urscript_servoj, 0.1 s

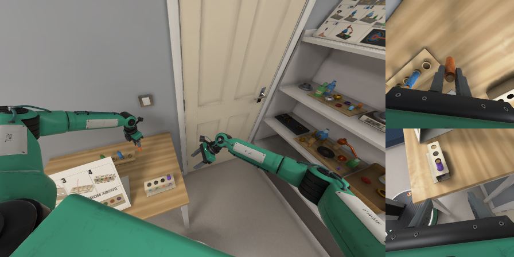R joints 62 12 -88 74 -74 56 -70, 535 138 147, -31 63 -71, 90 44 0, 70. L joints 85 66 -117 85 90 -58 5, 556 529 129, -1 1 -100, -25 -97 -1, 21. Torso joints 820. Base. Camera 136 27 795, 69 21 -69, 29 -96 0
servoj([1.0814, 0.2043, -1.5290, 1.2853, -1.2851, 0.9843, -1.2132]) # right
rq_move(92) # right
servoj([1.4880, 1.1506, -2.0505, 1.4780, 1.5750, -1.0197, 0.0842]) # left
rq_move(206) # left
set_torso([0.820])
set_base([0.000, 0.000, 0.0000])

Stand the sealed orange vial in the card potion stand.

servoj([1.0825, 0.2052, -1.5304, 1.2902, -1.2876, 0.9820, -1.2089]) # right
servoj([1.4888, 1.1105, -2.0332, 1.5563, 1.5266, -1.0382, 0.2156]) # left
rq_move(217) # left
set_base([0.000, 0.000, 0.0002])
